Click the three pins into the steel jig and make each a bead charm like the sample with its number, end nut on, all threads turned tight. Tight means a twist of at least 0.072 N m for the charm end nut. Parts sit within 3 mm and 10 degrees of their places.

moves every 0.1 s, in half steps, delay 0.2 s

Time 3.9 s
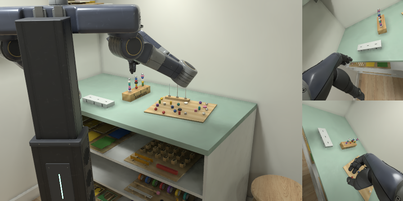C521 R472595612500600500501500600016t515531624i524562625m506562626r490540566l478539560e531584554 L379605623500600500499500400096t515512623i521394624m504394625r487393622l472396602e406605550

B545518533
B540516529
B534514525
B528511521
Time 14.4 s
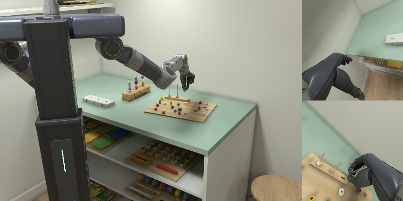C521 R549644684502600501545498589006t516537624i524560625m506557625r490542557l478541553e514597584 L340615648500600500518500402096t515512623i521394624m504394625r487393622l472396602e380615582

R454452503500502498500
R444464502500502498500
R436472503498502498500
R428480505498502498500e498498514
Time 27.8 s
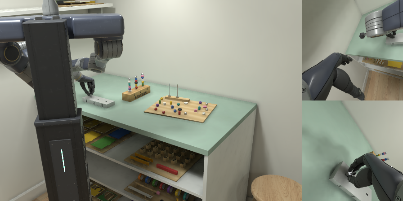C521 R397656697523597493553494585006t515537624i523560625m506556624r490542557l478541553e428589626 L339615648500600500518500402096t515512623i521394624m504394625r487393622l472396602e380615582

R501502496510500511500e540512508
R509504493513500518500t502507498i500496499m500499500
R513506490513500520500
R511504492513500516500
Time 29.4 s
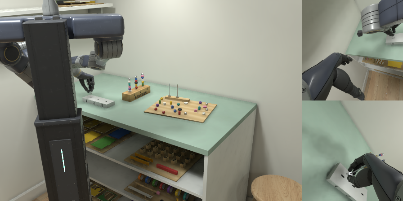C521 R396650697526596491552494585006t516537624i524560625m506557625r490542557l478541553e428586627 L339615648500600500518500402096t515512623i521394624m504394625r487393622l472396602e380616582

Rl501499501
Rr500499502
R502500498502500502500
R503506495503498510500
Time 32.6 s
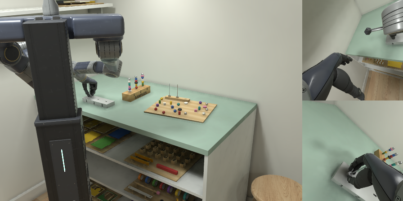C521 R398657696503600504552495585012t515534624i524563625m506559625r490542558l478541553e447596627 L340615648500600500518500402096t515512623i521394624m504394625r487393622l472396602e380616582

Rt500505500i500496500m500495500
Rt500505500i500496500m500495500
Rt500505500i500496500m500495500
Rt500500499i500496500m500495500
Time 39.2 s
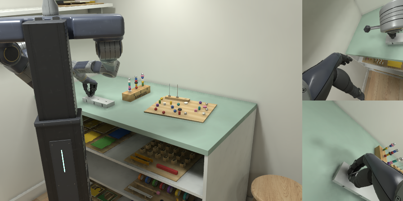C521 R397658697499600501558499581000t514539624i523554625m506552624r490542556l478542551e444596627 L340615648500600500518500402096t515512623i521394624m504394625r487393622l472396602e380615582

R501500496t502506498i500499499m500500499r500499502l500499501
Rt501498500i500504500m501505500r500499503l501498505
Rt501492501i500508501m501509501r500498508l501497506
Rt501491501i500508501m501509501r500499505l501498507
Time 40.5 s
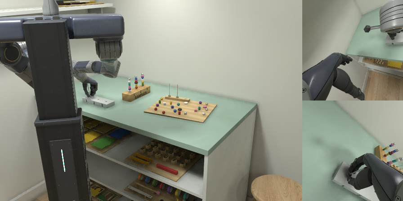C521 R397658696500600500558500581013t515533624i523562625m507562625r490540565l479539559e445596627 L340615648500600500518500402096t515512623i521394624m504394625r487393622l472396602e380616582

Rt500503500m500495500
Rt500504500i500495500m500495500
Rt500498500i501500500m500495500
Rt500498500m500495500
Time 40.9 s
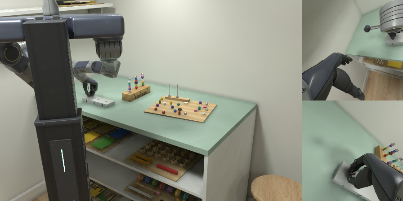C521 R397658696500600500558500581007t515535624i524559626m507557625r490540566l479539559e445596627 L339615648500600500518500402096t515512623i521394624m504394625r487393622l472396602e380616582

Rt500505499i499497499m500499499
Rt501510498i499494499m499498498r500500498l500501498
R500500498t500507498i499496499m499499498r500500497l501500497
R500504498m500498499l501500497
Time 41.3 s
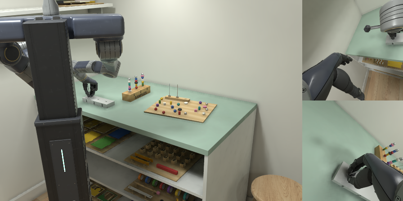C521 R397658696500600500558500581006t515535624i524558626m507554625r490540566l479539559e445596627 L340615648500600500518500402096t515512623i521394624m504394625r487393622l472396602e380616582

R502510498t501506498i499496498r500500497l501501498
R502512498r500500497l500500498
R502516498l500500498
R502520498r500501498l500501498e492496501
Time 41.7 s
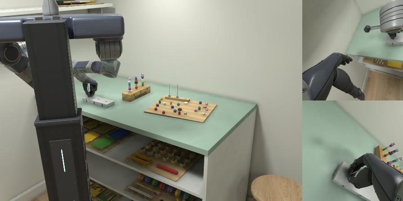C521 R397658696500600501558500581004t515536624i524557625m506553624r490540562l479540556e445596626 L340615648500600500518500402096t515512623i521394624m504394625r487393622l472396602e380615582

R500522498m500500501e492498499
R500520498t502509497
R501524496t503511497i499496499m500498499r499501499
R502528498 L500500502
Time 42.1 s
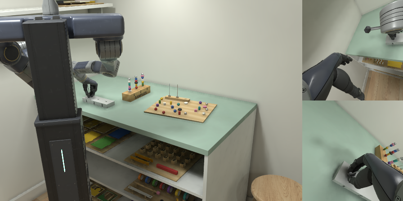C521 R397659696499600501558500581005t514535624i524557625m506554625r490541559l479541554e444596627 L340615648500600500518500402096t515512623i521394624m504394625r487393622l472396602e380615581

R502532498t502512497i499494499m499496498r500501498l500501498
hold
hold
Ri499495498r499501498l500500499
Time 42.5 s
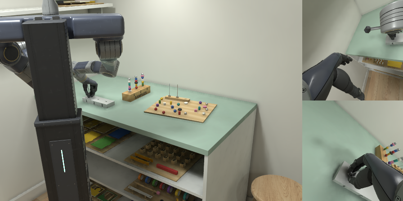C521 R397659697499600501558500581005t513535624i524557625m506554624r490542558l478541553e444596626 L340615647500600500518500402096t515512623i521394624m504394625r487393622l472396602e380615581

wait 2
R503522495
R503510495
R504504497
R502498498t502509498i499496499m500497499
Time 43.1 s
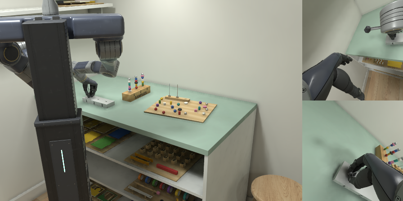C521 R397659696499600501558500581005t513536624i524557625m505554625r489543556l478542551e444596627 L340615648500600500518500402096t515512623i521394624m504394625r487393622l472396602e380615582

R501498496t501503499i500499500m500499500
Rt500499500i500501500m500501500
Rt500498500i500502500m500502500
Rt500497500i500503500m500504500
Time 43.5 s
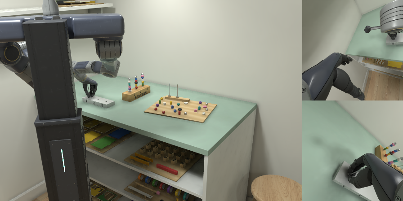C521 R397659696499600500558500581006t513535624i524557626m505555625r489543556l478542551e444596627 L339615648500600500518500402096t515512623i521394624m504394625r487393622l472396602e380615582

Rt500497500i500503500
hold
hold
hold
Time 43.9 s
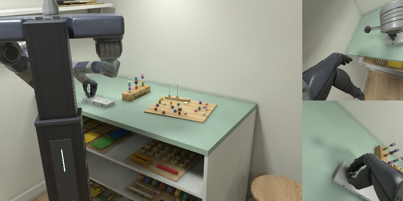C521 R397659696499600500558500581012t513532624i524560626m505558625r489543556l478542551e444596627 L340615648500600500518500402096t515512623i521394624m504394625r487393622l472396602e380615582

hold
R502496498t500501500i500499500m500499500
R502482498
R500472498t501501500m500501500r500499504l501498502
R500478498i499500500m500502500l501498503
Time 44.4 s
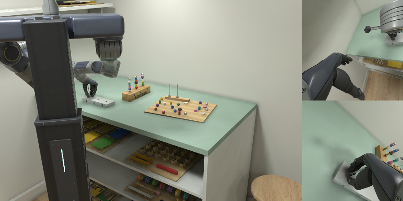C521 R397658696500600500558500581013t513532624i524561626m505558625r489543556l478542551e445596627 L340615648500600500518500402096t515512623i521394624m504394625r487393622l472396602e380615581

Rm501503500r501497504l501498504
Rt501500500r500499505l500499505
Rt501505500i500495500m501496500r500499506l500500505
Rt501506500i500494500l500500504
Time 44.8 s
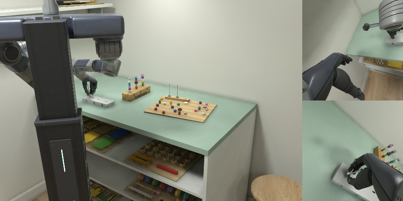C521 R397655696500600500558500581014t514532624i524561626m506560625r490540561l479539555e445595627 L340615648500600500518500402096t515512623i521394624m504394625r487393622l472396602e380615581

Ri500494500m500495500
Rt500505500i500494500m500495500
Rt500505500i500495500m500495500
Rt500505500m500495500
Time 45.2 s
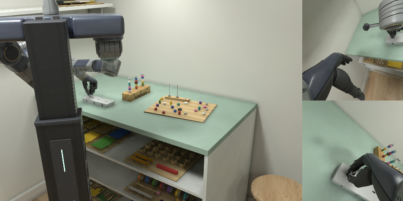C521 R397655696500600500558500581003t515538624i524555626m507556625r490540566l478539560e445595627 L340615648500600500518500402096t515512623i521394624m504394625r487393622l472396602e380615581

Rt500503498i499497498m500500499
Rt501507497i499495498m499499499r500500498l501500498
Rt502511495i498494497m499497497r500500497
Rt501508497i499495498m500498498l501501497
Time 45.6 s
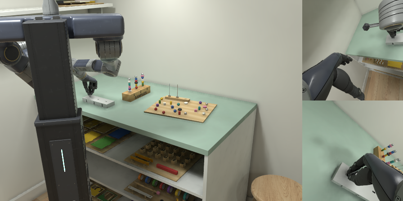C521 R397655696500600500558500581000t515540624i524551626m507552625r490540566l478539560e445595627 L340615648500600500518500402096t515512623i521394624m504394625r487393622l472396602e380615581

R502500498t500502500i500499500m500499500r500500497
R502502498t500501500r500500497l500500498
R502506498l500500498
R502510498r500501498
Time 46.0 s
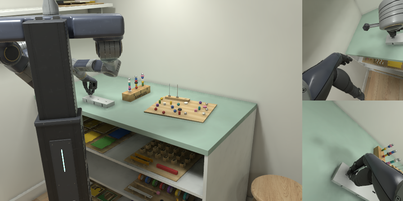C521 R397655696500600500558500581000t515543623i523549625m506552625r490540562l479540556e445595627 L340615648500600500518500402096t515512623i521394624m504394625r487393622l472396602e380615581

R502510498l500501498
R500510498l500501499
R500514498t501504499i500499500m500498499r500501499
R501518496t501505498m500498499r500501498l500500499
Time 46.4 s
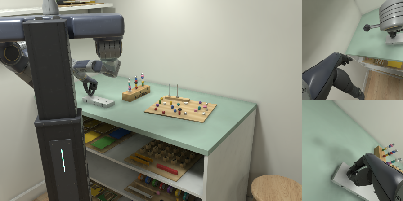C521 R397656697500600501558500581000t515543624i523547625m506552625r490541560l478540554e445596627 L340615648500600500518500402096t515512623i521394624m504394625r487393622l472396602e380615581

R501522496t501507498i500499500m500498499l500501498
R501524496t501508497m500497499r500501498
R501526496t501509497i499499499r500501498
R501530494t502510496m500497499l500500499
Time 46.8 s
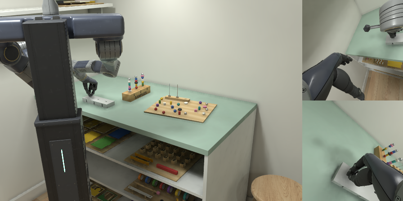C521 R397657697500600501558499581000t515542624i523545624m506551624r490542558l478541552e444596627 L340615648500600500518500402096t515512623i521394624m504394625r487393622l472396602e380615581

R501534494
R503534493
R503534493
R503538493
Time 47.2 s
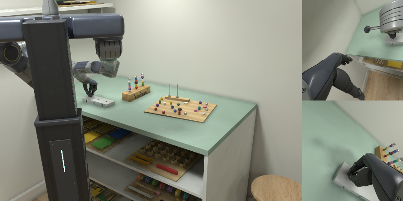C521 R397658697500600502558499581000t514541623i522546624m506548623r490543556l478541551e444596626 L340615648500600500518500402096t515512623i521394624m504394625r487393622l472396602e380615581

R503542493
hold
hold
R503528491
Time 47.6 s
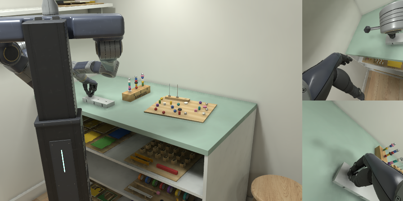C521 R397658697499600503558498581000t513541623i522545623m506547623r490543556l478541551e443596626 L340615647500600500518500402096t515512623i521394624m504394625r487393622l472396602e380615582

R503514491t503511497
R503506493t502505499i501503501m500504501r500500501l501500501e505496503
R503496493t501496500i501509501m500510502r500497504l501498503
R503476493t501490501i502513502m500513502r500498508l501498507
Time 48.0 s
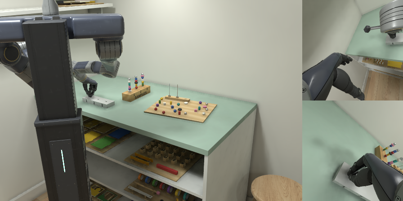C521 R397658697499600501558499581000t514542623i522546624m506548623r490543556l478541551e444596626 L339615648500600500518500402096t515512623i521394624m504394625r487393622l472396602e380615582

R502452498t501489501i502514501m500511501
R502426498t500492501i500510501m500506501r500500505
R501412496t500497500i500505500l500500502
R508414497i500501500
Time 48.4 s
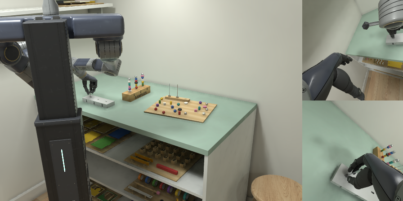C521 R397651697500600501558500581013t515533624i524560625m506561625r490540564l479539558e446594628 L340615648500600500518500402096t515512623i521394624m504394625r487393622l472396602e380615582

R516428496e520472515
R536446497500498498500
R556462496
R578474494500498500500
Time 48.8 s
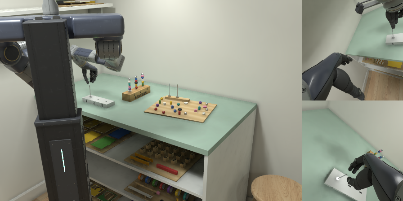C521 R400634696500600501558500581016t515531624i524563625m506563626r490540566l479539559e450589631 L339615648500600500518500402096t515512623i521394624m504394625r487393622l472396602e380615581

R596480494500496500500
R604480493e588510481
R604482493500496500500e585506475
R604484493e580508468
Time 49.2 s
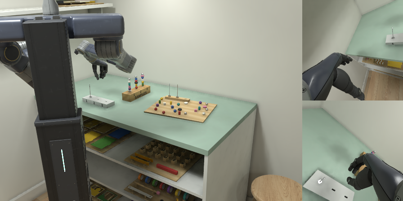C521 R419628695500600501556499583016t515531624i524562625m506563626r490540566l479539559e465591629 L340615648500600500518500402096t515512623i521394624m504394625r487393622l472396602e380615581

R604486493500498500500e574508465
R604490493500496500500e569508459
R604494495e564508456
R604498495500496500500e560508453
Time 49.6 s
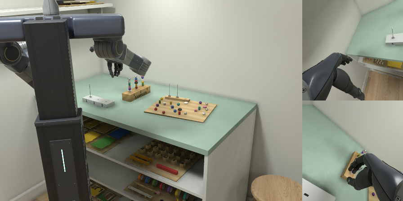C521 R442625694500600501554499584016t515531624i524562625m506563626r490540566l479539559e484593622 L340615648500600500518500402096t515512623i521394624m504394625r487393622l472396602e380615582

R606502492e555508451
R604506493500498498500e549506450
R604510493500496498500e543506449
R604510493e539506448
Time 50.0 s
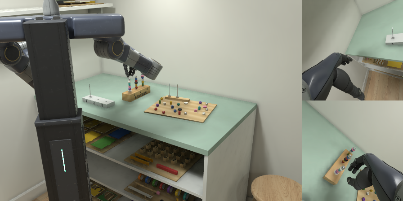C521 R466625693500600501552499585016t515531624i524562625m506563626r490540566l479539559e498595611 L340615648500600500518500402096t515512623i521394624m504394625r487393622l472396602e380615582

R602512493502498500500e533506451
R602514493502496500500e528504455
R604516493500496500500e524500460
R604514493e521498465
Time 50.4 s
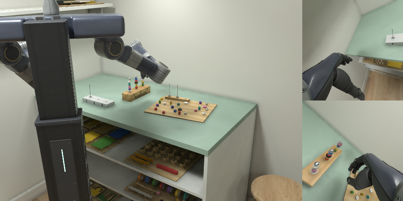C521 R490628692500600501549499587016t515531624i524562625m506563626r490540566l479539559e507596600 L340615648500600500518500402096t515512623i521394624m504394625r487393622l472396602e380615582

R602514493502498500500e518498469
R602514493502496500500e517494475
R602512493e515490482
R598512494502496498500e513488490
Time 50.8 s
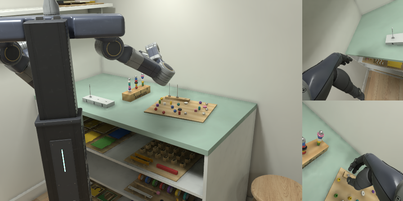C521 R513632691500600501547499588016t515531624i524562625m506563626r490540566l479539559e512596591 L340615648500600500518500402096t515512623i521394624m504394625r487393622l472396602e380615582

R590510495
R570506494
R544502496500498500500
R520500497
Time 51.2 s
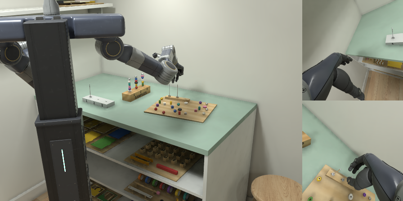C521 R534635691500600501545499589016t515531624i524562625m506563626r490540566l479539559e515593588 L340615648500600500518500402096t515512623i521394624m504394625r487393622l472396602e380615582

R504498497
hold
hold
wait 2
R496498499
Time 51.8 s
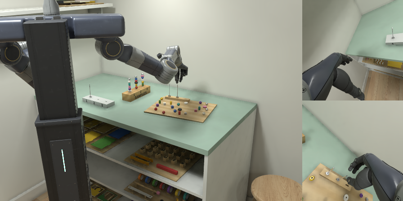C521 R539635690500600501544499590016t515531624i524562625m506563626r490540566l479539559e516592588 L340615648500600500518500402096t515512623i521394624m504394625r487393622l472396602e380615582

R494498499
hold
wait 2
R495516497
R495536497
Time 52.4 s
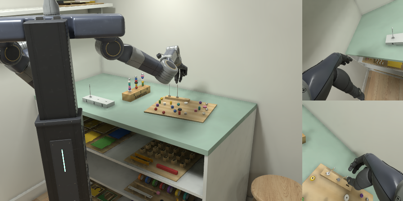C521 R538635691500600501544499590016t515531624i524562625m506563626r490540566l479539559e515593588 L340615648500600500518500402096t515512623i521394624m504394625r487393622l472396602e380615582

R495556497
R497568496e486522500
R497574496e484520502
R500570498e481520507
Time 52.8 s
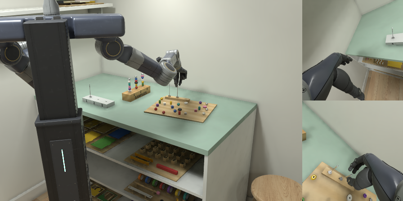C521 R538643690500600501544499590016t515531624i524562625m506563626r490540566l479539559e513596588 L340615648500600500518500402096t515512623i521394624m504394625r487393622l472396602e380615582

R498554498e485516508
R498538498e489510506
R500518498e493504505
Re498500502
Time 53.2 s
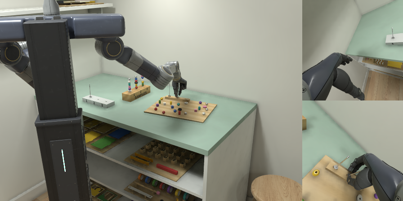C521 R537658690500600501544499590016t515531624i524562625m506563626r490540566l479539559e510600589 L340615648500600500518500402096t515512623i521394624m504394625r487393622l472396602e380615582

hold
R497504496500502500500
hold
hold
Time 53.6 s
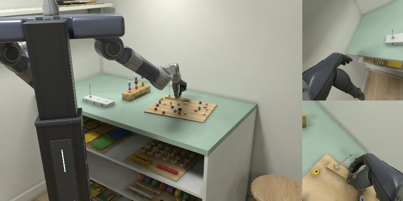C521 R538660691501600502544498590016t515531624i524562625m506562625r490540566l479539559e510600590 L340615648500600500518500402096t515512623i521394624m504394625r487393622l472396602e380616582

Rm501502501
R497502496
R497500496t500504500i500496500m500498501
R497500496i500495500m500496501
Rt500505500i499495500
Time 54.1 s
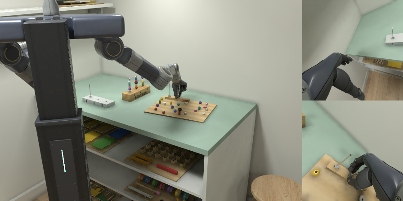C521 R538660691501600502545498589016t515531624i524562625m507562625r490540566l479539559e510601589 L340615648500600500518500402096t515512623i521394624m504394625r487393622l472396602e380615582

Rt500500499i499500500m500495500
Rm500494500
hold
Rt500506499i500496499m500499499
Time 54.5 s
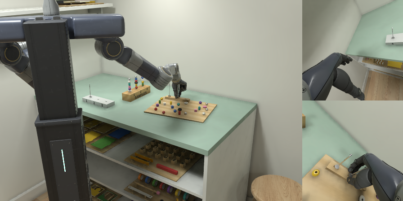C521 R538660691501600502545498589012t515532624i524560626m506557626r490540566l479539559e510601589 L340615648500600500518500402096t515512623i521394624m504394625r487393622l472396602e380615582

Rt501510499i500495499r500500497l500500498
Rl501500497
Rt500507499m499498499r500500497
Rt500506498i500498499m499495498r500500497l501501498
